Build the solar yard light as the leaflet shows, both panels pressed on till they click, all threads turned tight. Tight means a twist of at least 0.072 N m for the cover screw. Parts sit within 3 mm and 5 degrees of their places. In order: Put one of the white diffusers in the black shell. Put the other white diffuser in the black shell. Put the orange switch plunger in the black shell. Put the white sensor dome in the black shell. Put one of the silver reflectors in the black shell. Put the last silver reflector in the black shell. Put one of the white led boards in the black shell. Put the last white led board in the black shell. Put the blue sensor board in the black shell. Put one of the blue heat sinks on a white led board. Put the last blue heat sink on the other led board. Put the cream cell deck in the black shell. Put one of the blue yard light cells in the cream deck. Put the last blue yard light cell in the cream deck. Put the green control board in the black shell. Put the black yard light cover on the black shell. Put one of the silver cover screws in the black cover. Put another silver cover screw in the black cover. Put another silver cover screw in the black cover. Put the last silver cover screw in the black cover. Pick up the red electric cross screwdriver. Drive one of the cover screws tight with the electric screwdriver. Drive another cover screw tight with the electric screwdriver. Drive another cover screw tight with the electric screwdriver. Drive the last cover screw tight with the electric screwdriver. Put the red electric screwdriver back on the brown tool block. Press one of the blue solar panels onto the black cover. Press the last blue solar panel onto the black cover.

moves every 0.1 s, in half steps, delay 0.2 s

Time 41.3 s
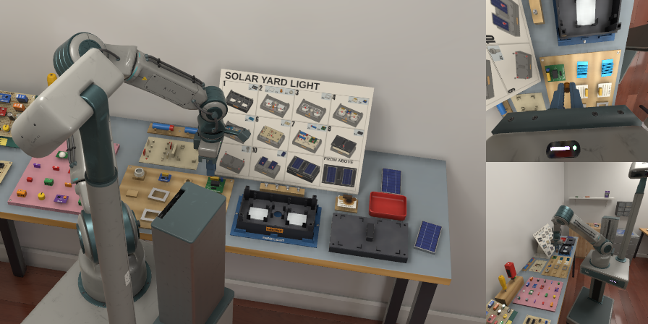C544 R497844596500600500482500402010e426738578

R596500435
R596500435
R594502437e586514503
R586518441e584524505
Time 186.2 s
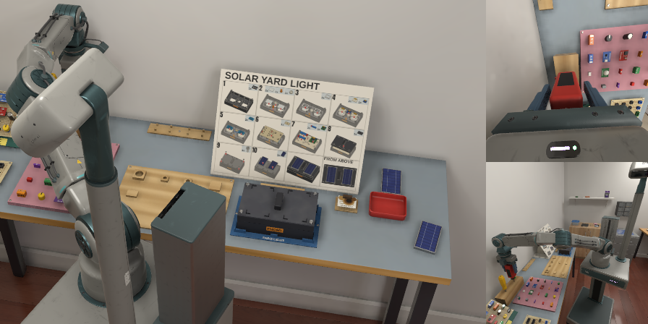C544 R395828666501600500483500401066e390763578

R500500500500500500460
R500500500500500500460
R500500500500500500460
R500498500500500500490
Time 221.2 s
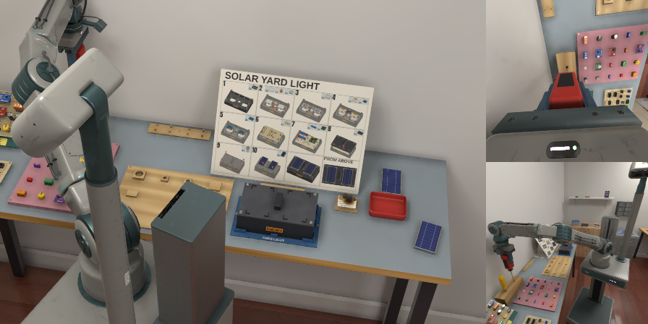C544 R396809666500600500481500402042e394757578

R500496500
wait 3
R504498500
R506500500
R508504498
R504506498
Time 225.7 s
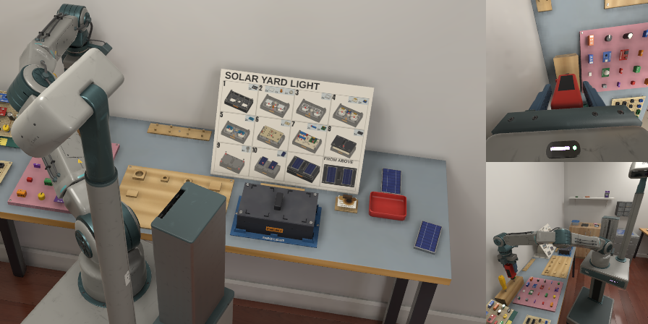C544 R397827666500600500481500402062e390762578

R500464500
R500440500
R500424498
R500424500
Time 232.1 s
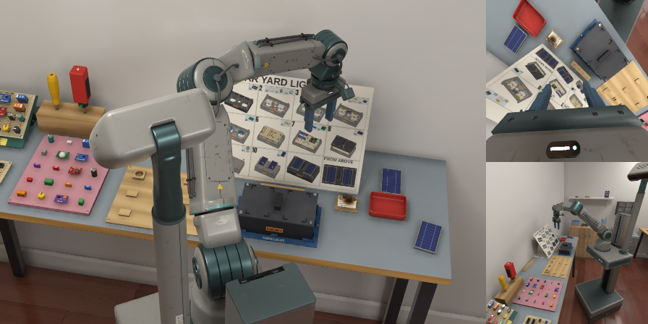C544 R568806602500600500418500442062e497736556

B500500436
B500500442
R498500500 B500500450
B500500459
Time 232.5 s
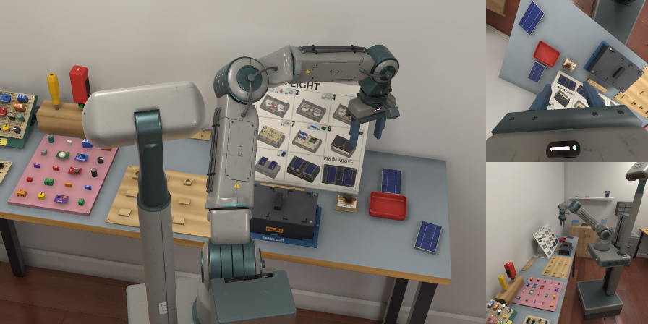C544 R594805587500600500409500460062e514736556

B500500468
R498500502500498500500 B500500478
B500500487
hold
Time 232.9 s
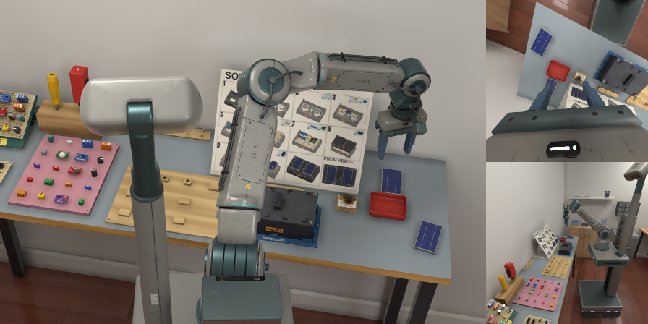C544 R607806576500600500404500470062e522736555

hold
hold
R510512496500494500540 B500500500
R520528491500486500540
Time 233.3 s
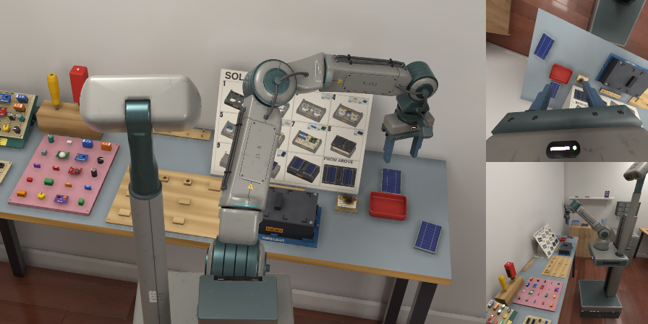C544 R608806576500600500404500471062e523736555

R535548485500476500540
R547564480500468500516
R555574478500462500500
R559576476500460500500
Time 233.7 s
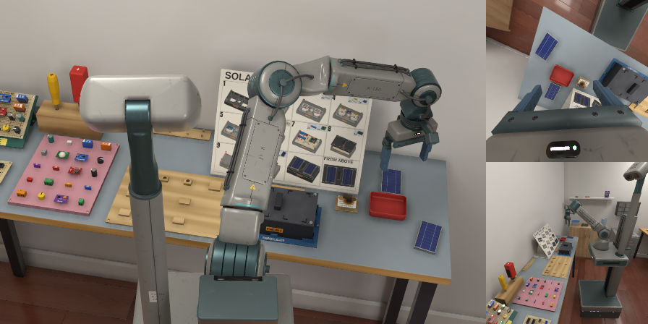C544 R613813573500600500409500459110e530739555

R559578476502460500500e562540502
R559578476502460500500
R555580476500460500500
R551582478500460498500
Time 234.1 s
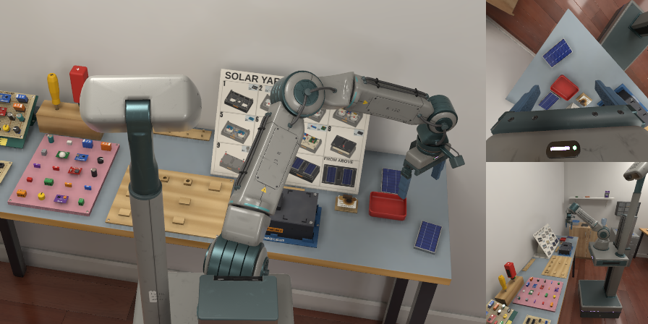C544 R625829568499600500424500435110e544747556

R539586483502462498500
R526586489502464500500
R514576496500470500500
R506562498500476498500
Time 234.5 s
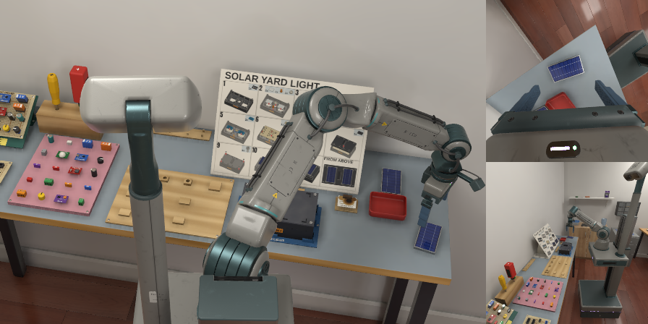C544 R635847564500600500446500416110e555756554

R500544500500482498500e506522508
R498526500500488500500
R500512500500494500500
hold
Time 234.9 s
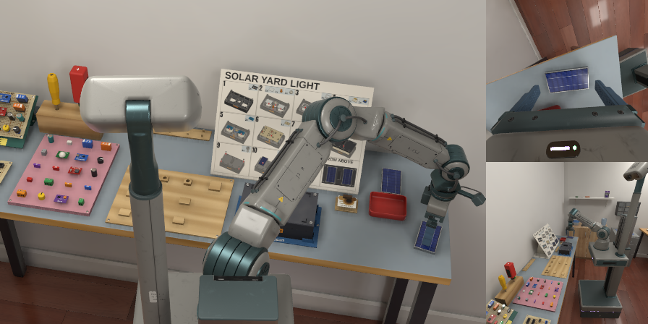C544 R636859564500600500460500408110e558761555

R500500498
hold
R500502500
R500512500
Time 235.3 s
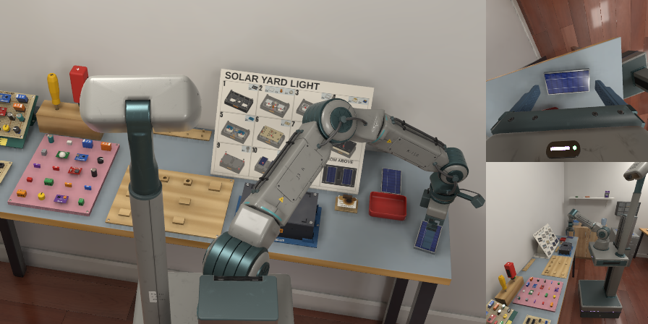C544 R636860564500600500462500408110e558761555

R498522498
R498530498
R498530500
R500522500
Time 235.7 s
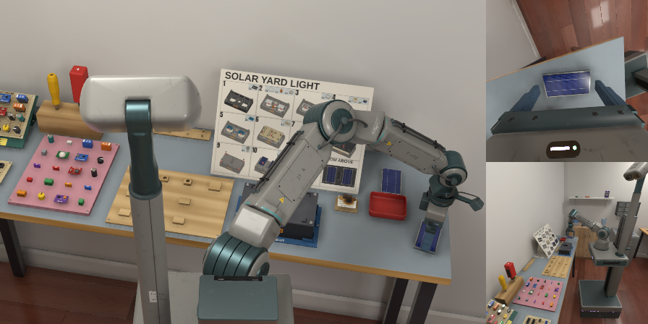C544 R636863564500600500462500408110e559763556

R500512500
R500504500
hold
R500500500500500500478
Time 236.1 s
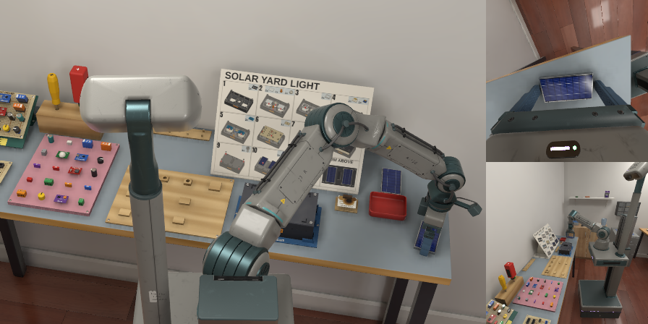C544 R636867564500600500462500408110e559765556

hold
hold
hold
R500496500
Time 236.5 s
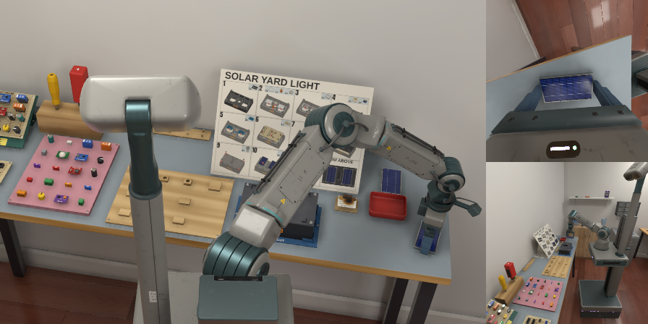C544 R636867564500600500462500408099e559765556

R500484500
R500464500
R498436500
R496416500
R486404502e468450495
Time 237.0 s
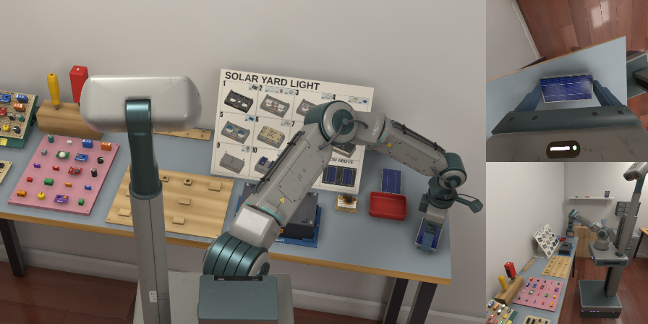C544 R636860564500600500462500408099e558761555

R470408503500498500500
R436436510500496500500
R408466513500494500500
R394488516498492500500
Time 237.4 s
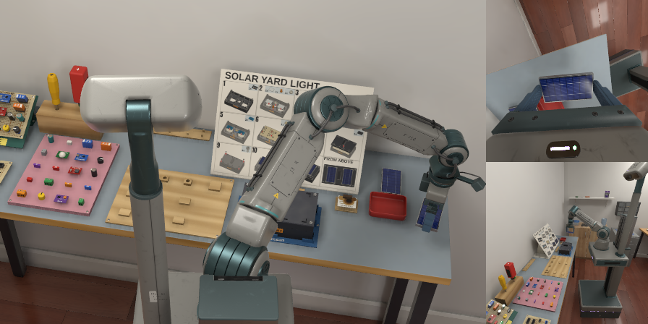C544 R629842565500600501463501407099e548749554

R392498516498492502500
R390502514500492502500e418462501
R390500514500492500500
R390498516500492500500
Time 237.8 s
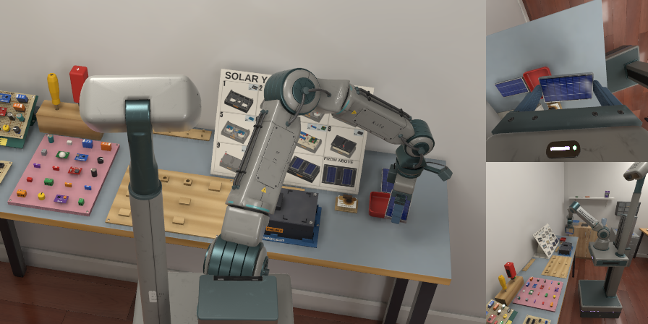C544 R607841568500600500468500405099e531739554

R392498516498494500500
R394500514498494502500
R392500516500492502500
R392500516500492502500e425474479
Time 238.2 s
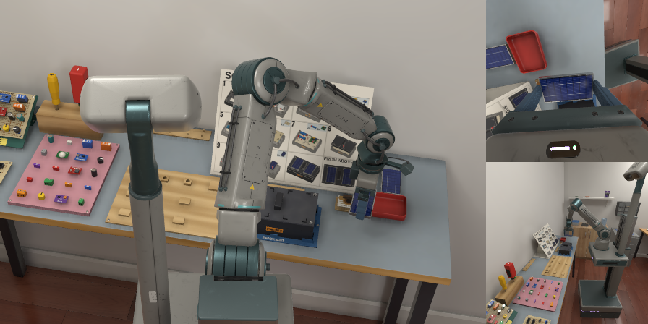C544 R584841571500600500473500404099e515731552

R392500514500492500500e425478479
R396500516500492500500e431480474
R404502513500494500500
R424508511500494502500
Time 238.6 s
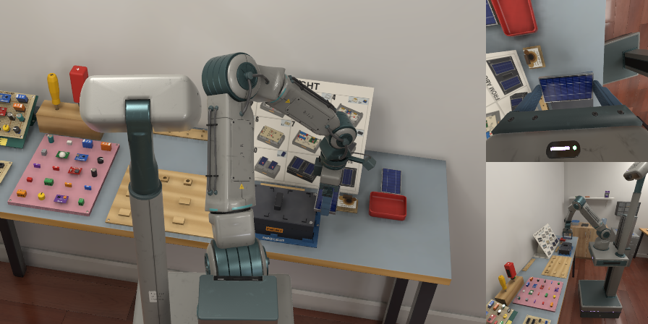C544 R562841574501600500479500402099e499726546

R444516508
R468520505500496500500
R486520502
R496512500
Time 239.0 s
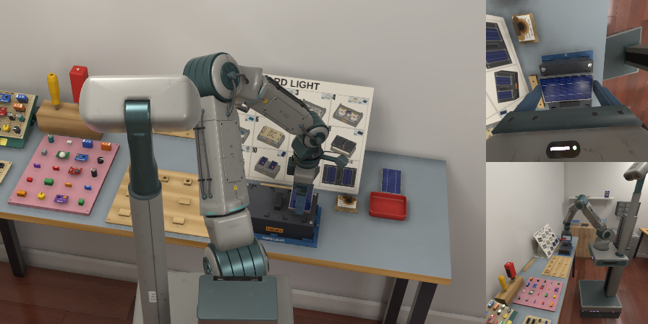C544 R549844576500600500482500402099e493725544

hold
hold
R500500500
hold
R498504500
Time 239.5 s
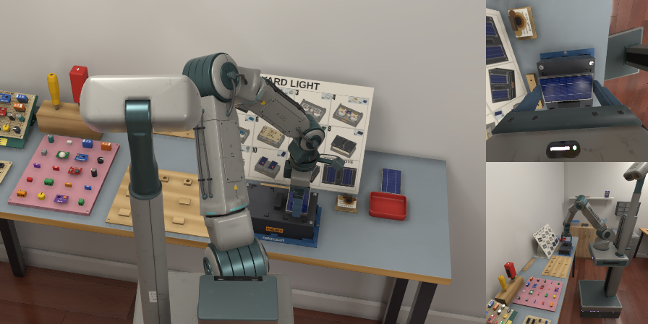C544 R549845576500600500482500402099e493726545

R496508498500502500500
R498514498
R500518500
R500518500
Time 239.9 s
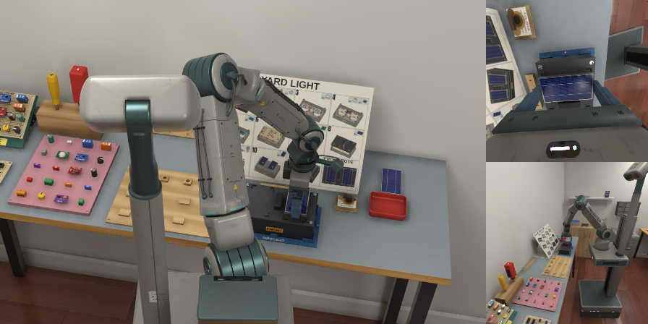C544 R548847576500600500482500402099e493726546

R500516500
R500514500
R500514500
R500514500
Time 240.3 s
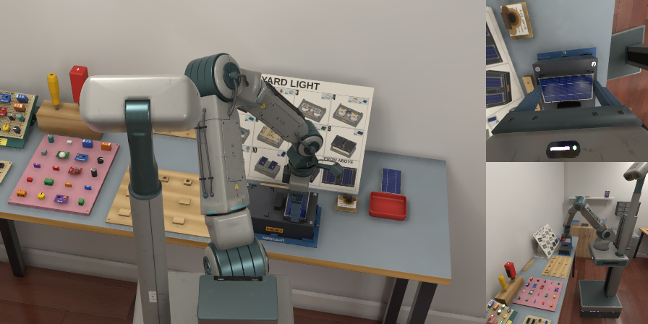C544 R548850576500600500481500402099e494728548

R500518500
hold
hold
R500510500500500500500
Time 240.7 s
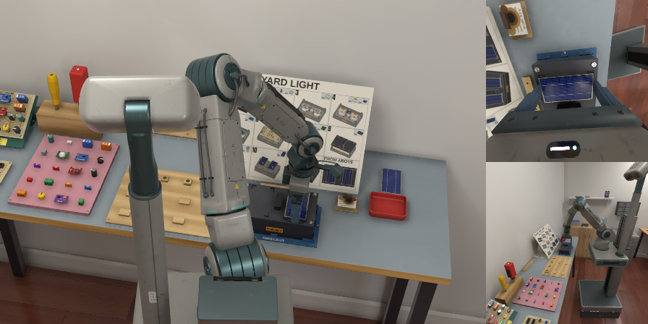C544 R549851576500600500482500402099e494728548

R500506500
R500500500
R500498500
hold
R500496500
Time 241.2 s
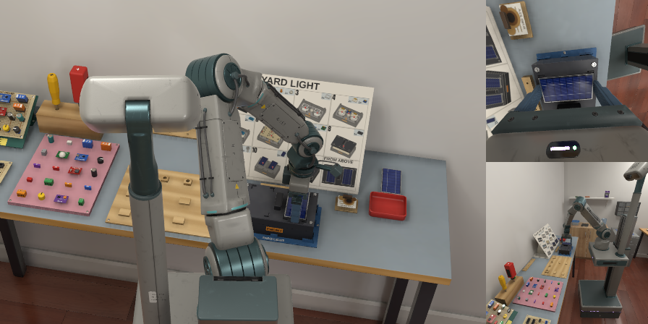C544 R549850576500600500482500402099e494728548

hold
hold
R500500500
hold
hold
hold
R500500500500500500511
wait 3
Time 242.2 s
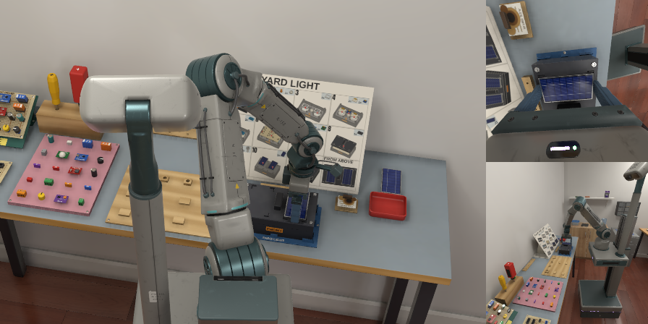C544 R548850576500600500482500402110e494728548

R502494500
R504478502
R516466509500492500500
R541468523500476500500
R567478536500460500460
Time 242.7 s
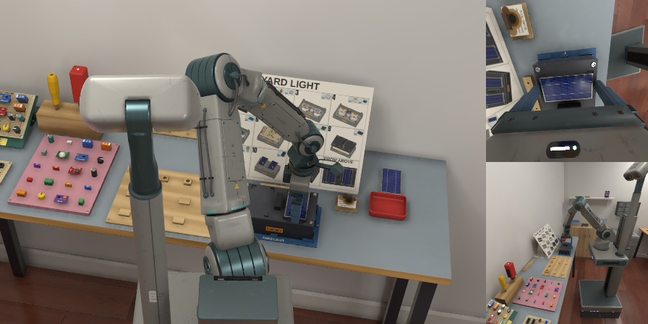C544 R550847577500600500484500401110e494726546

R584490545500448500460
R590496549500440500462
R592500551500438500500
R592500551500440500500e573538531
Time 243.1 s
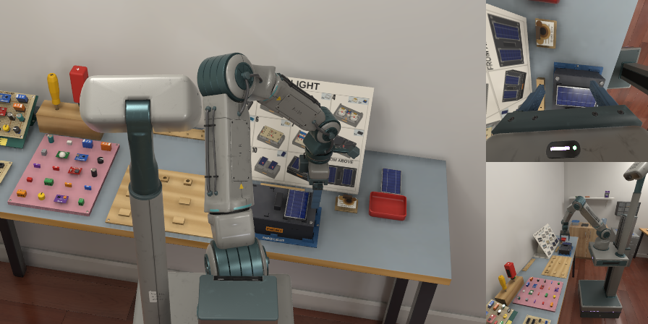C544 R563844584500600500513500401070e506730550

R592500551500440500500e573542527
R592500551502440500500e575542523
R594500549502440500500
R594500551502440500500
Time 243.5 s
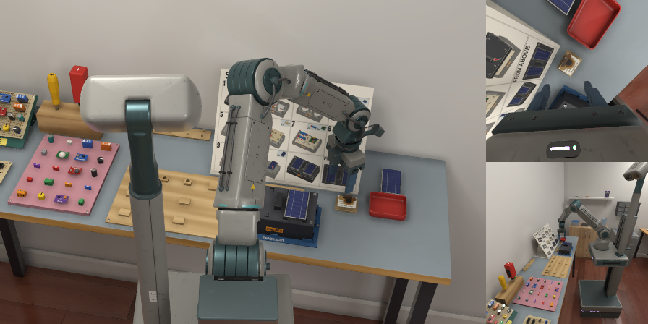C544 R582844595500600499554499416068e522738556

R592500551500440500500
R592500551500440500500
R592504551502440500500
R586514547502446500500
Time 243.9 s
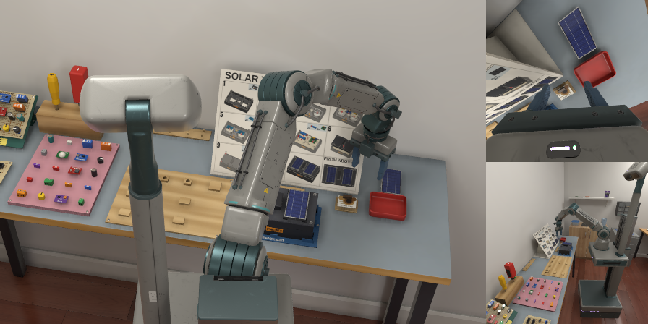C544 R602844605500600499585500447068e539750559

R569538538502460500500
R547558526502474500500
R525562515
R506554506
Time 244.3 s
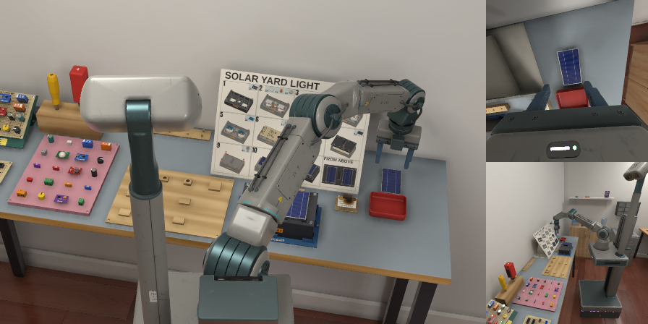C544 R619851614499600500598501481068e555767560

R500538502
R498524500500500498500
hold
hold
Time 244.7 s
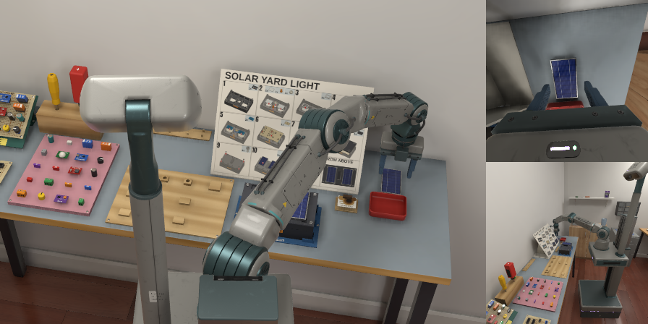C544 R620859615500600500598500482068e557773560

R500500500
hold
R498504500
R496514502
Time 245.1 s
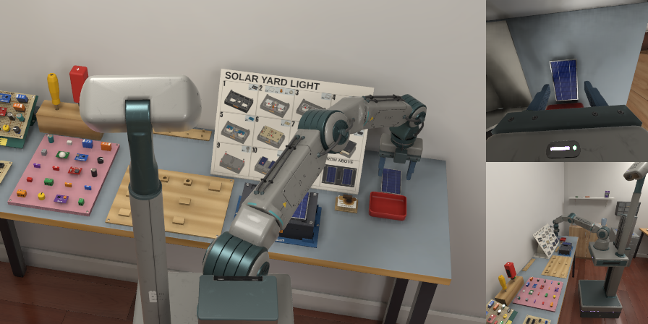C544 R620860615500600500598500482068e556773561

R494526502500502500500
R496534502
R498530500
R500518500
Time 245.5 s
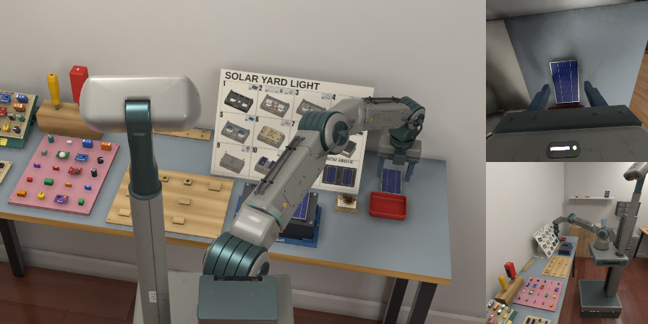C544 R619863615500600500598500481068e556775561

R500508500
R500504500
hold
R500500500500500500476
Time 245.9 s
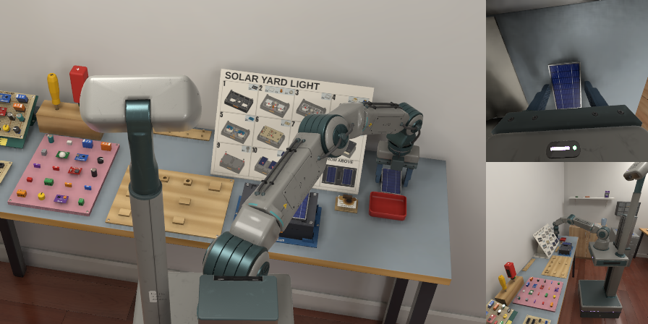C544 R619867615500600500598500481068e557777562

hold
hold
hold
R500494500
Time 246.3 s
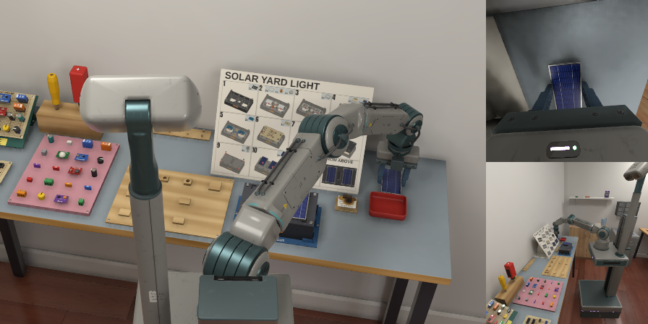C544 R619867616500600500598500481055e557777562

R500478500
R500454500e490478500
R498424500
R494406496
R481400483
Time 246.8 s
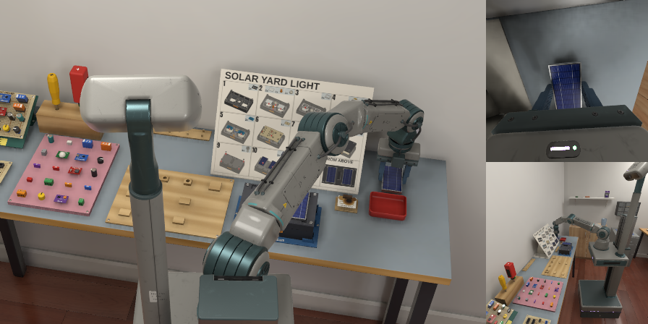C544 R619858616500600500598500481055e555772561

R463418465
R438450446
R422480433
R413494427
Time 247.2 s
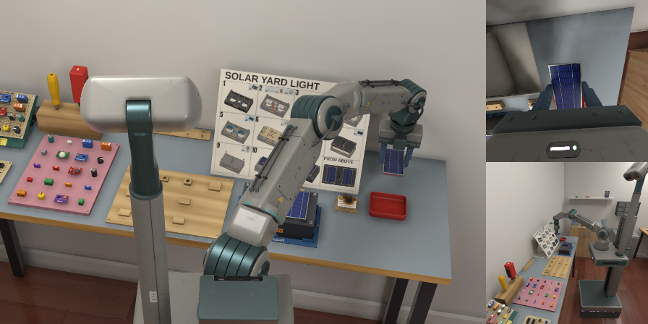C544 R614843611500600500598500481055e546753558

R411498427e433422470
R410500431e435432470
R406500439e439438466
R400500448e441444466
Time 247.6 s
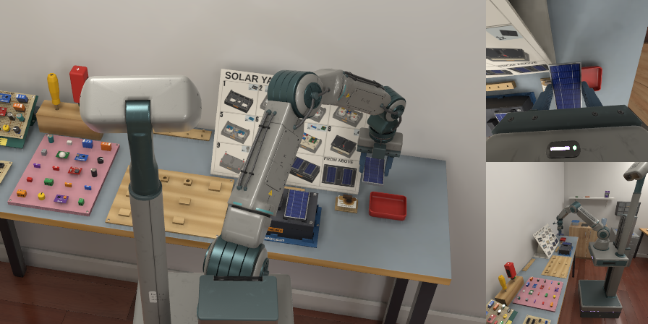C544 R593841594501600500598500481055e532735551

R396500456e441450466
R393500466500498502500e441458466
R391500474
R389500482
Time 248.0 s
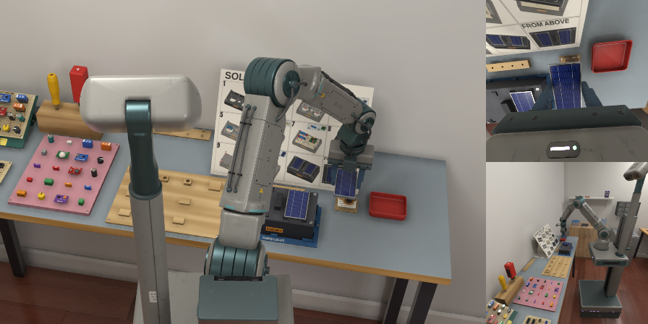C544 R572841585500600500598500482055e519724544

R390498488
R388500492498500500500
R390500492
R394500494
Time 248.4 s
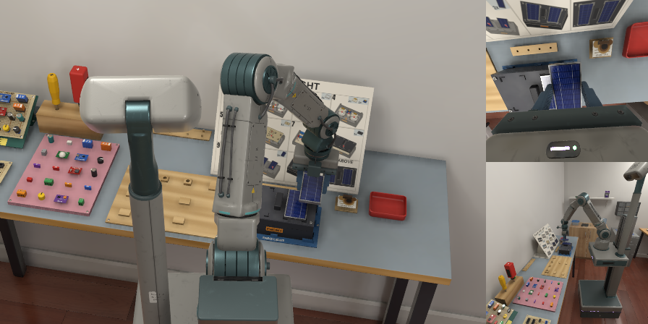C544 R552841582500600500598500482055e507718537

R404500493
R422504495
R444510496e470500495
R468518499
